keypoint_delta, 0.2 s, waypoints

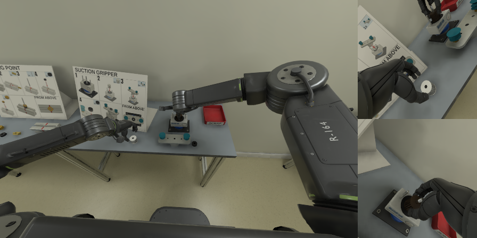R 2 459 428, 0 100 0, 5 0 100, 27, tips 13 18 104, 20 58 106, 5 58 105, -8 34 53, -18 33 48. L -234 492 327, 0 100 0, -34 0 -94, 45, tips 13 -10 105, 20 -68 105, 5 -68 106, -8 -34 56, -18 -33 50. Base. Head 3 49. Camera 554, 0 75 66, 100 0 0

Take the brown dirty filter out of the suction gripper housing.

R500487499501501515499501485t501512497i499494499m500494498r500500498l501500498 L500500500499500495502500504t500500500i500500500m500501500r500500499l499500499 B500500500 E500500
